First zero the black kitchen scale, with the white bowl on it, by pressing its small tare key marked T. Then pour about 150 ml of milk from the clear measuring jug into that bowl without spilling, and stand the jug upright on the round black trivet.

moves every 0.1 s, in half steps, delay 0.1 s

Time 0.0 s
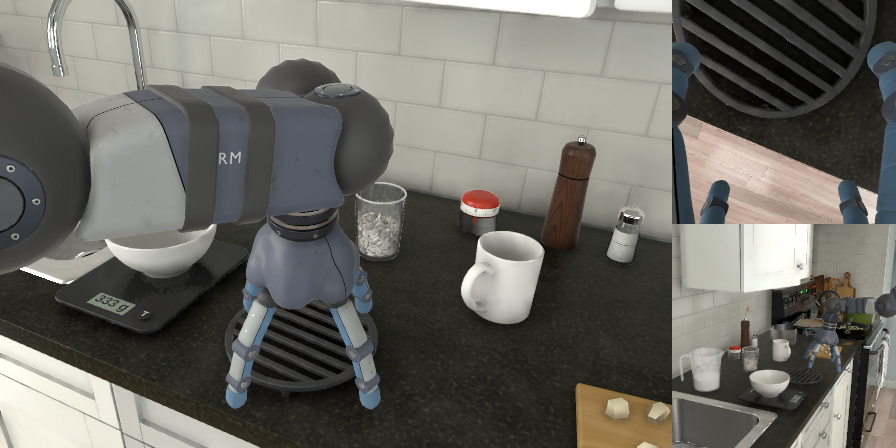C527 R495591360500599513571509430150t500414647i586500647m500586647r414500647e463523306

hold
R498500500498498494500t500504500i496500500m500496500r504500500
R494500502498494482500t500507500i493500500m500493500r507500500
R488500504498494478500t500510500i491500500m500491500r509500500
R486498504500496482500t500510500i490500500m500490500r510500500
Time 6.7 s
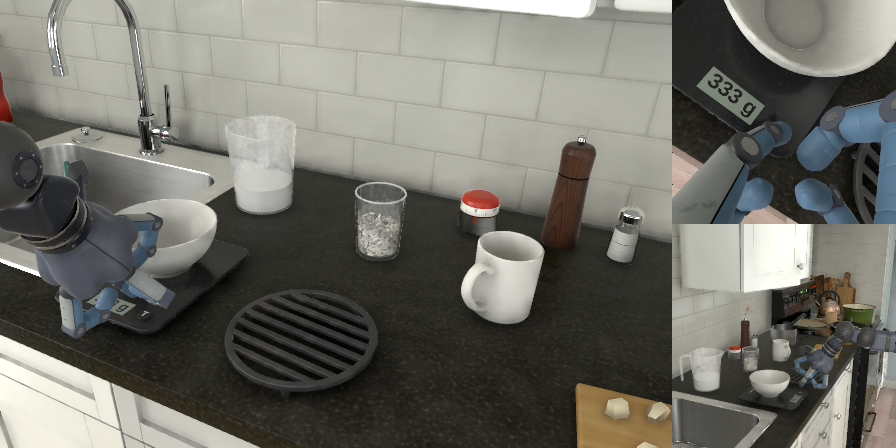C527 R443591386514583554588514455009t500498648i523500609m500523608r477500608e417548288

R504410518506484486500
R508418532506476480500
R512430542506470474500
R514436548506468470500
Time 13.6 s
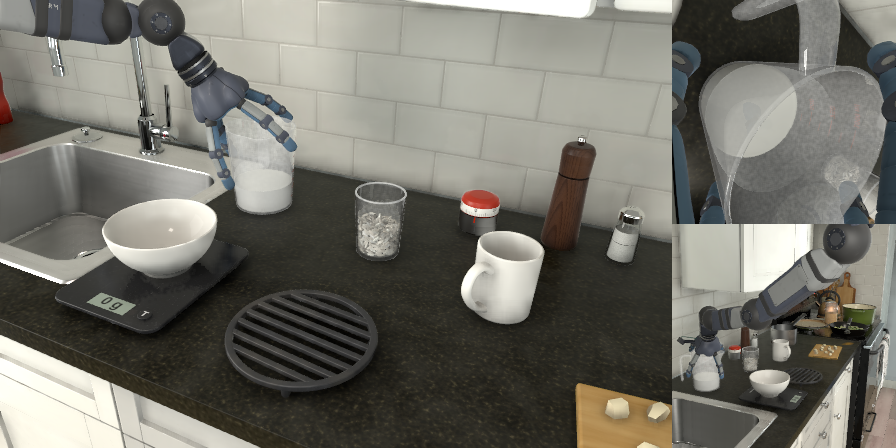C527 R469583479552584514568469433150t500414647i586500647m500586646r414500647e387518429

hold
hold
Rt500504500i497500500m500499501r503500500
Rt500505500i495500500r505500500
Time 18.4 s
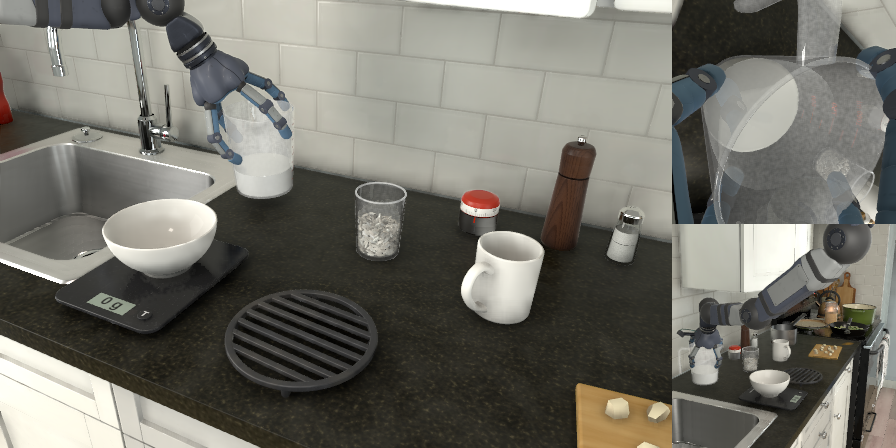C527 R469576479552584514568469434121t500434648i579497647m498571649r439498647e387517430

hold
R504498500
hold
Ri461502504m506474503r540499493
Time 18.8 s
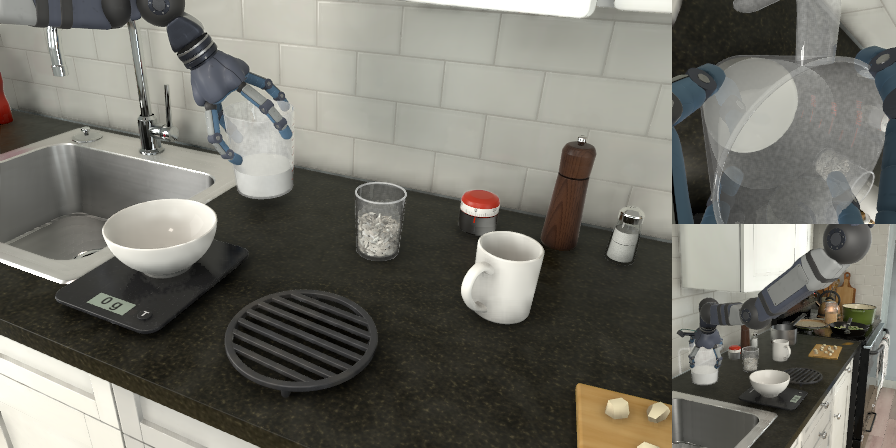C527 R469576479552584514568469434121t500433648i578496647m498571649r438498647e387517430

hold
R500496502
hold
R498492500506500502500
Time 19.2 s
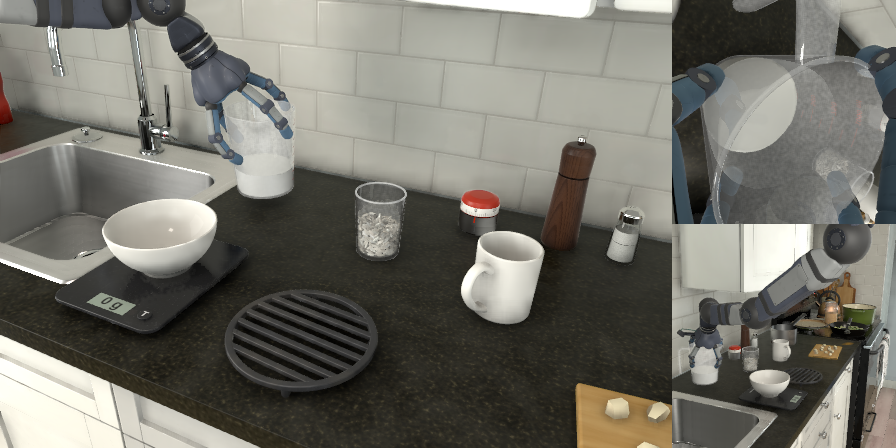C527 R469575479552584514568469434121t500433648i579496647m499570650r439497647e387517430

R494484494512500506500
R488470486518498508500t499524499m506475503r540498493
R480456484522496508500
R476450478520494506500
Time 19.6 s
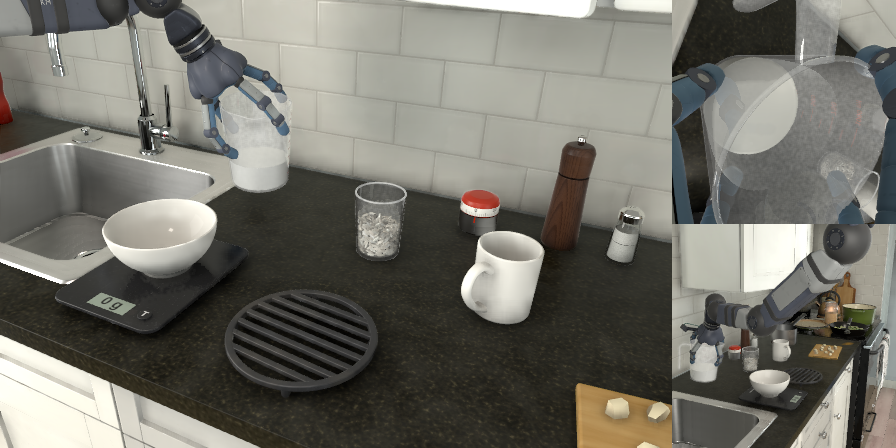C527 R467571478548585523570479432121t500433648i579496647m499570650r439497647e386522425

R474448476514494504500
R474446478512494502500
R470450470514500498500e484536454
R468460448518512496500t499524499i461501504m506476503r540497493e470548440
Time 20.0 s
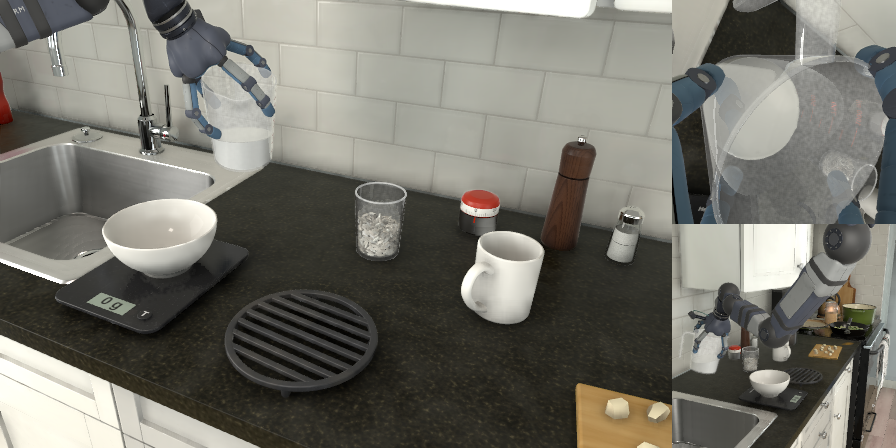C527 R462560473545583534573488433121t500433648i579496647m499570650r439497647e383530417

R470478442522522494500e458548442
R480496450524526494500e454542448
R490512456524526496500e458536450
R496522458526526496500e458532452
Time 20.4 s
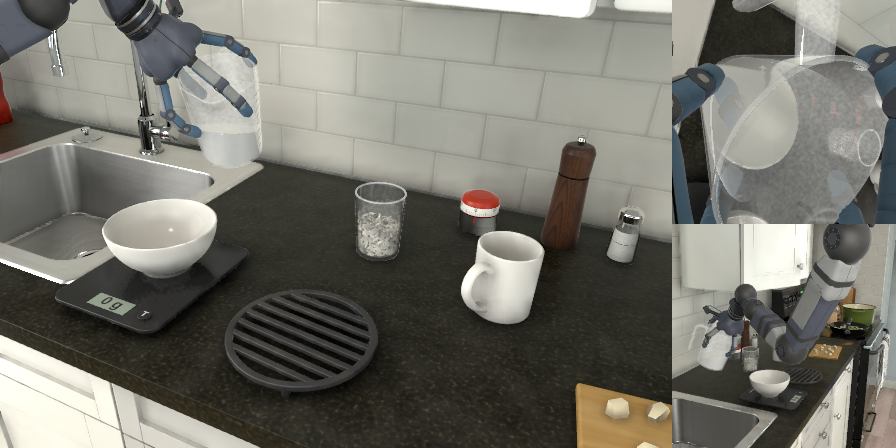C527 R457557462554575538561497421121t500433648i579495647m499570650r439497647e375539405

R496524464526526496500t499524499r540496493
R494526466526524498500t499524499
R496524466526522496500t499524499r540495493
R498522464526522496500t499524499
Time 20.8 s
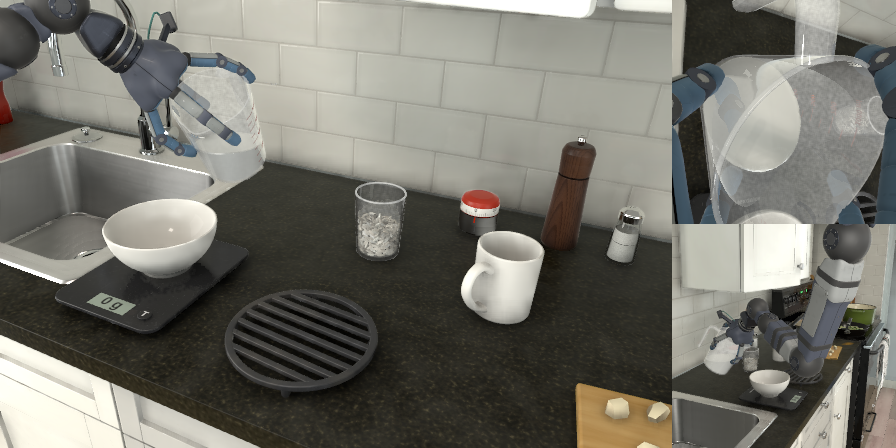C527 R457563453562567541545512412121t500433648i579495647m499570650r438497647e366545395

R496520468524520494500t499524499
R496518468524518494500t499524499
R492518468524516494500t499524499m506477503
R492514470524516492500t499524499
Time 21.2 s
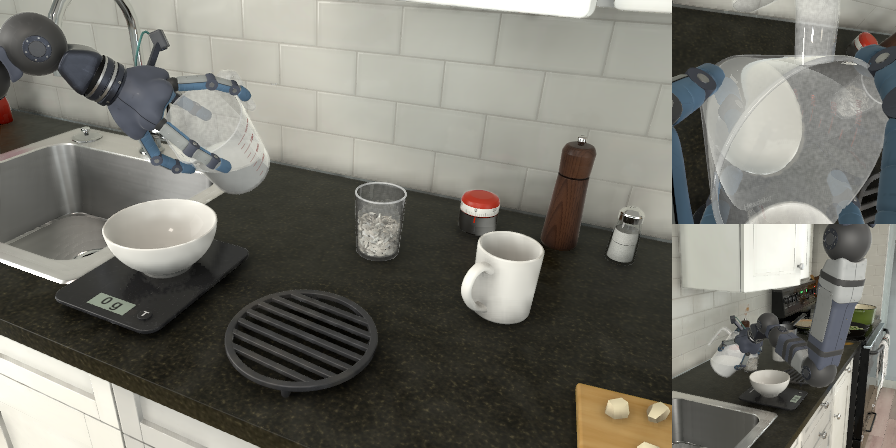C527 R456567446571557542533526409121t500433648i579495647m499570650r438497647e357549388

R492512472522514490500t499524499
R494508476520512490500t499524499r540495492
R496508480518510490500t498524499
R496506484516508492500t498524499
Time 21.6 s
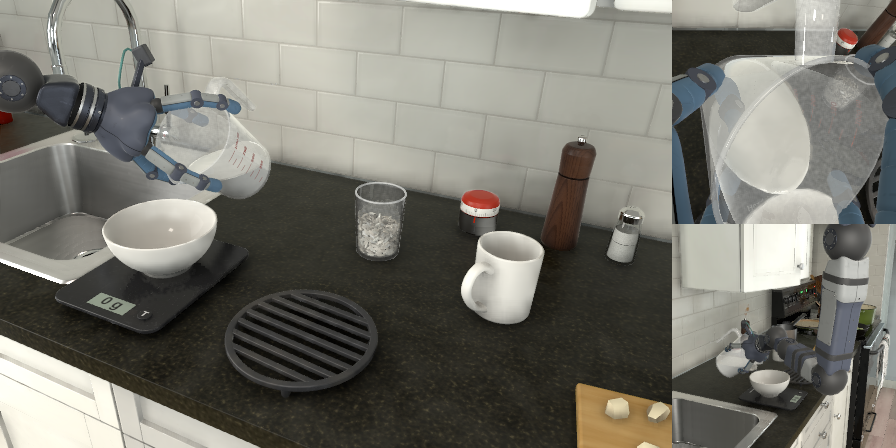C527 R455570441578546543526538411121t500433648i579495647m499571650r438497647e348550383

R496504486514506492500t498524499r541494492
R498500490512504492500t498525499m506477503
R498500494512504494500t498525499
R500498496510504494500t498525499m507478503
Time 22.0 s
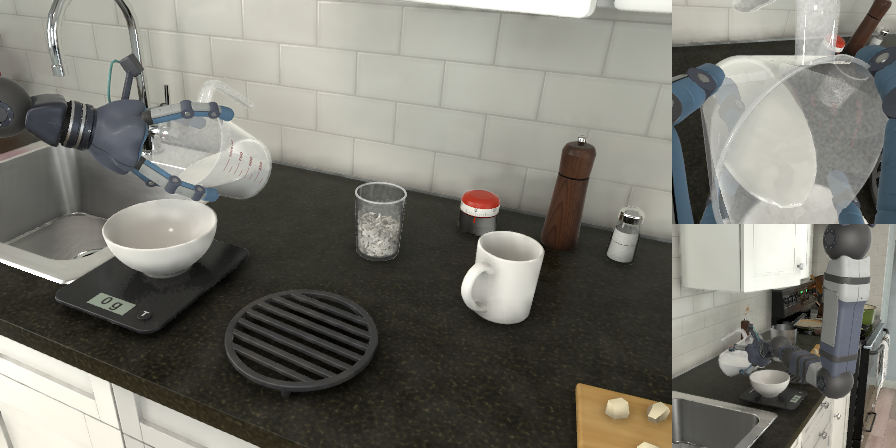C527 R454571438582538543524545414121t500433648i579496647m499571650r438497647e344551380

R500498498510502494500t498525499
R500498498510502494500t498525499
R500496496508502494500t498525499
R498496498508502494500t498525499
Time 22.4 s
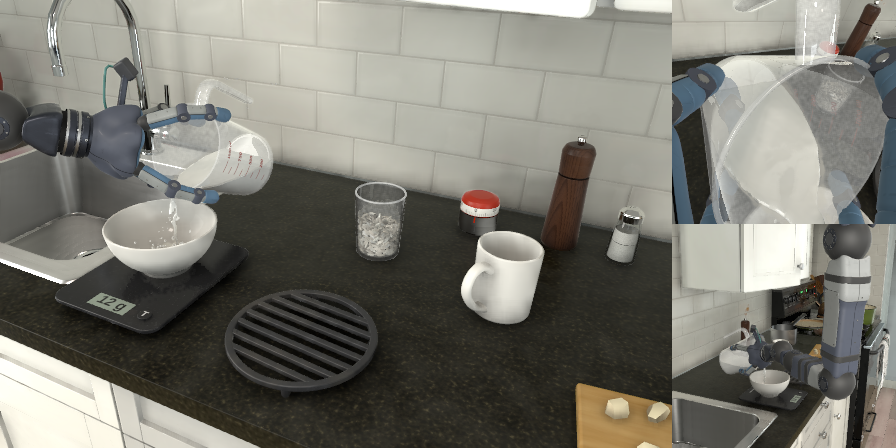C527 R454570437584532544524550417122t500433648i579496647m499571650r439497647e342551379

R500496498508502494500t498525499
R500496498506502496500t498525499
R500494498506502496500t498525499m507478503
R500494498506502496500t498525499r541493492
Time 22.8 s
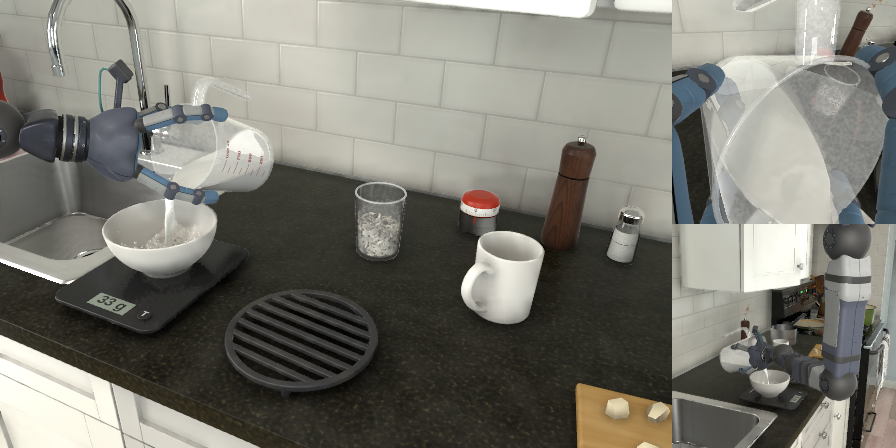C527 R454570437586527544525553419122t500433648i579496647m499571650r439497647e341551379

R500496498506500496500t498525499m507479503
R500496498506500496500t498525499i462501504
R498498498506502496500t498525499r542493492
R498496498506502496500t498525499
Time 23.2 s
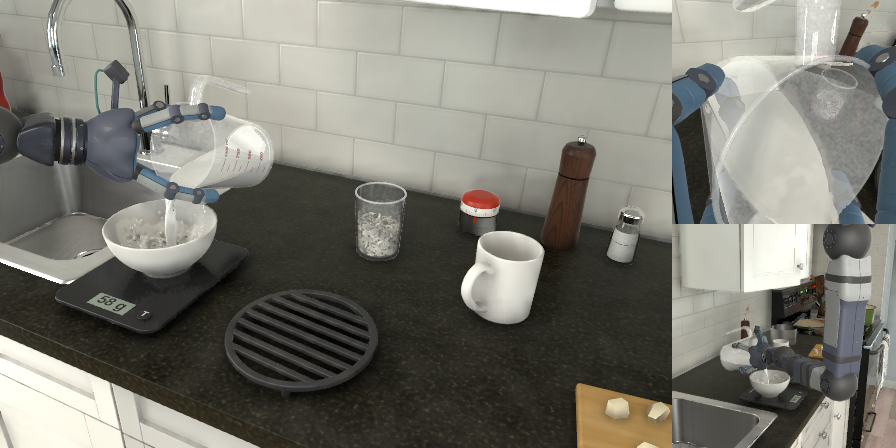C527 R454569436587523544525555421122t500433648i579496647m500571650r439497647e340551378

Rt498526499
Rt498526499
Rt498526499
Rt498526499
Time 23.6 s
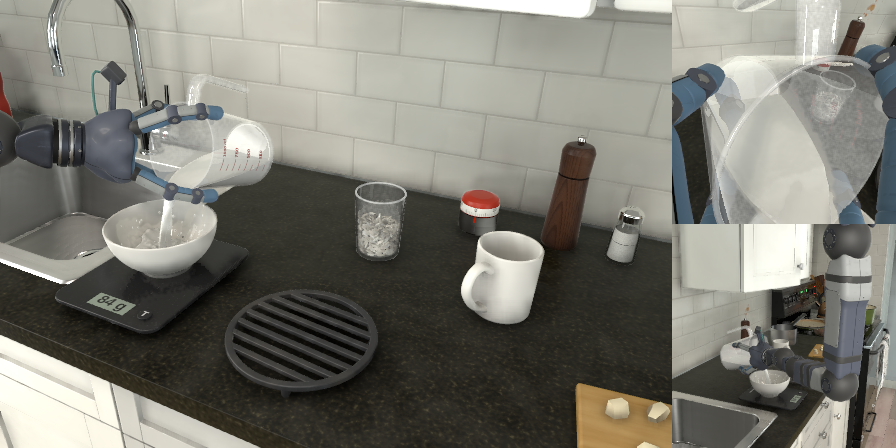C527 R454569436587522544526557422122t500433648i579496647m500571650r439497647e339551378

Rt498526499m507479503
Rt498526499
Rt498526498
Rt498526498i462502504m506480502r542492491
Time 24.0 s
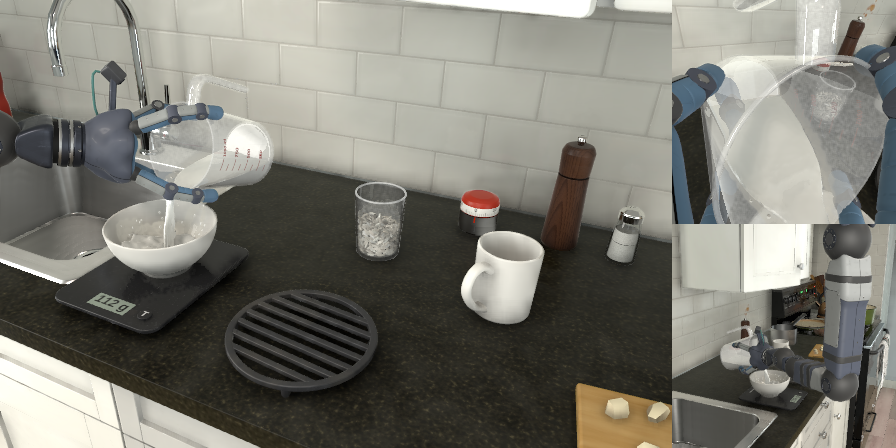C527 R454569436587522544526557422122t500433648i579496647m500571650r439497647e339551378

Rt498526499
Rt498526499
Rt498526499i462501504m507481503
Rt498526498
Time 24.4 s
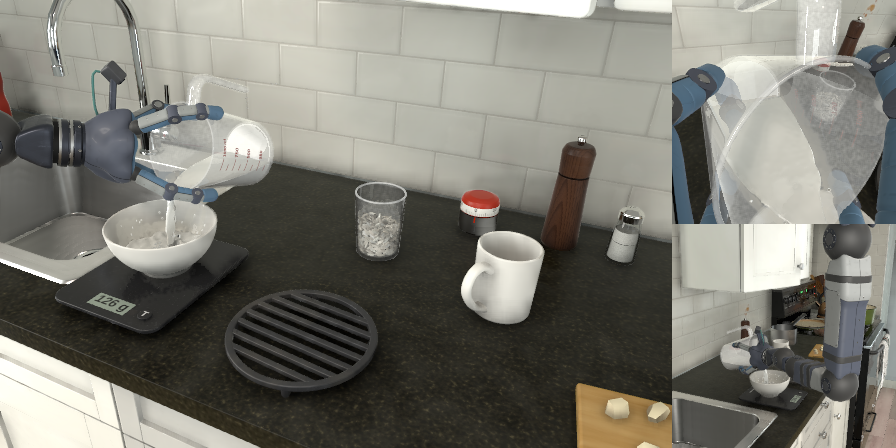C527 R454569436587522544526557422121t500433648i579496647m500570649r439497647e339551378

Rt498526498
Rt498526498
Rt498526498
Rt498526498
